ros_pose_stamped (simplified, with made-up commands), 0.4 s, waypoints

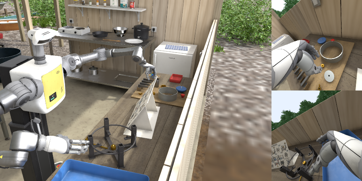R 432 -355 250, 20 84 -50, 97 -23 0, 104, tips 9 -10 133, 25 112 135, 7 113 135, -11 113 131. L 631 610 184, 17 -11 -98, -64 -77 -3, 35, tips 14 -25 134, 25 -76 135, 7 -76 135, -11 -43 71. Base. Camera 868 -1107 933, -19 87 -45, 97 22 3
right_pose: {position: {x: 0.4318, y: -0.3549, z: 0.2504}, orientation: {x: -0.680, y: -0.536, z: -0.394, w: 0.309}}
right_gripper: {position: 0.1037}
right_thumb: {thumb_x: 0.0088, thumb_y: -0.0100, thumb_z: 0.1331}
right_index: {index_x: 0.0249, index_y: 0.1123, index_z: 0.1349}
right_middle: {middle_x: 0.0065, middle_y: 0.1127, middle_z: 0.1353}
right_ring: {ring_x: -0.0114, ring_y: 0.1131, ring_z: 0.1313}
left_pose: {position: {x: 0.6307, y: 0.6102, z: 0.1839}, orientation: {x: 0.935, y: -0.341, z: 0.096, w: 0.021}}
left_gripper: {position: 0.0351}
left_thumb: {thumb_x: 0.0144, thumb_y: -0.0251, thumb_z: 0.1341}
left_index: {index_x: 0.0255, index_y: -0.0764, index_z: 0.1349}
left_middle: {middle_x: 0.0066, middle_y: -0.0764, middle_z: 0.1352}
left_ring: {ring_x: -0.0108, ring_y: -0.0433, ring_z: 0.0711}
base: {forward: 0.0000, left: 0.0000, turn_left: 0.000}

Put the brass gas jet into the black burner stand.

right_pose: {position: {x: 0.4315, y: -0.3553, z: 0.2504}, orientation: {x: -0.679, y: -0.536, z: -0.394, w: 0.310}}
right_thumb: {thumb_x: 0.0088, thumb_y: -0.0099, thumb_z: 0.1331}
right_index: {index_x: 0.0249, index_y: 0.1122, index_z: 0.1349}
right_ring: {ring_x: -0.0114, ring_y: 0.1131, ring_z: 0.1314}
left_pose: {position: {x: 0.6572, y: 0.6528, z: 0.1036}, orientation: {x: 0.939, y: -0.344, z: 0.004, w: 0.000}}
left_gripper: {position: 0.0350}
left_thumb: {thumb_x: 0.0141, thumb_y: -0.0252, thumb_z: 0.1342}
left_index: {index_x: 0.0255, index_y: -0.0766, index_z: 0.1349}
left_middle: {middle_x: 0.0065, middle_y: -0.0766, middle_z: 0.1353}
left_ring: {ring_x: -0.0108, ring_y: -0.0433, ring_z: 0.0712}
base: {forward: -0.0001, left: 0.0002, turn_left: 0.000}
